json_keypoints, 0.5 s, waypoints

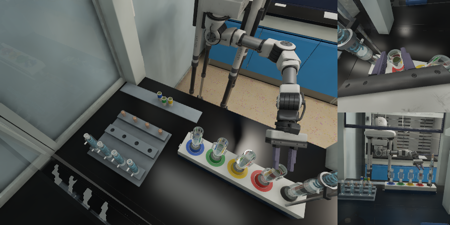R 827 489 263, 78 31 -55, 37 -93 -1, 36. Base. Camera 1169 265 862, -47 -32 -82, -51 86 -4
{"arm": {"points": [733.9, 451.3, 328.3, 816.7, 514.9, 262.9, 837.5, 462.8, 262.6]}, "base": [0.0, 0.0, 0.000]}

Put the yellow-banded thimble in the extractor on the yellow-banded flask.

{"arm": {"points": [690.8, 400.8, 341.4, 774.6, 458.9, 272.1, 792.4, 405.6, 271.8]}, "base": [-0.2, 0.1, 0.000]}
